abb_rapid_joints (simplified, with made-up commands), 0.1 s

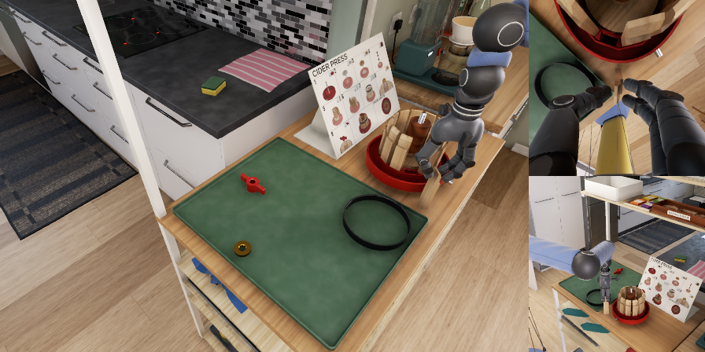R joints 93 65 -111 118 -73 -8 -97, 597 -419 136, -1 0 -100, -52 -86 1, 18, tips 0 -21 177, 15 20 178, -15 20 178. Torso joints 903. Base. Camera 295 295 736, 61 -38 -69, -53 -85 -1
MoveAbsJ [92.5,64.8,-111.1,118.4,-73.4,-8.0,-96.6], v10, fine, tool0;
g_MoveTo 18.2;
Set_thumb [0.0,-20.8,176.7];
Set_index [15.2,19.7,178.0];
Set_middle [-15.2,20.0,178.2];
Set_torso [902.9];
Set_base [0.0,0.0,0.0];

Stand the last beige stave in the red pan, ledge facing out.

g_MoveTo 8.9;
Set_thumb [0.0,-15.8,176.7];
Set_index [15.2,14.7,178.0];
Set_middle [-15.2,15.0,178.2];
